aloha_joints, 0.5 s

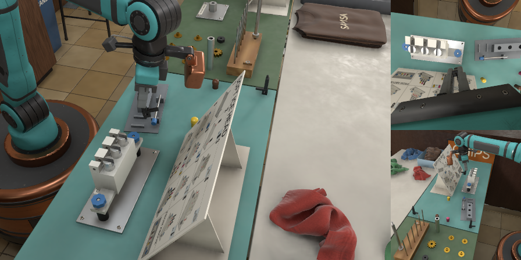R joints 14 10 83 -6 98 -40, 697 -176 1015, -20 -5 -98, -43 90 4, 11. Camera 1050 -754 1572, -25 67 -70, 93 36 0
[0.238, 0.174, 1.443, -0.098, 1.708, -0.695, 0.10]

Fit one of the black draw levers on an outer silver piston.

[0.337, 0.188, 1.468, -0.168, 1.835, -0.458, 0.00]
